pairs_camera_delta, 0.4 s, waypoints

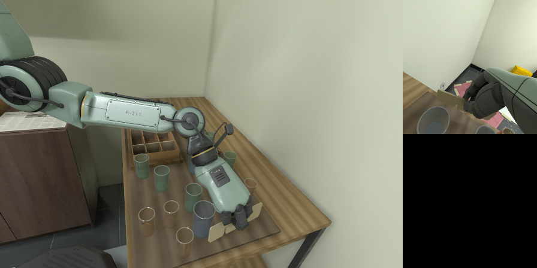R 89 206 494, 20 82 54, 44 42 -79, 0, tips 19 46 148, 31 64 150, 8 65 149, -13 51 67. Base. Camera 1331, 10 -86 -50

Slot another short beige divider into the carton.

position x=-11 y=-64 z=-9 rotation rx=+0.0 ry=+0.2 rz=+0.2 thumb thumb_x=+1 thumb_y=+14 thumb_z=-5 index index_x=-2 index_y=-8 index_z=-3 middle middle_x=-1 middle_y=-5 middle_z=-3 ring ring_x=+0 ring_y=-1 ring_z=+1 | base forward=+0 left=+0 turn_left=+0.0
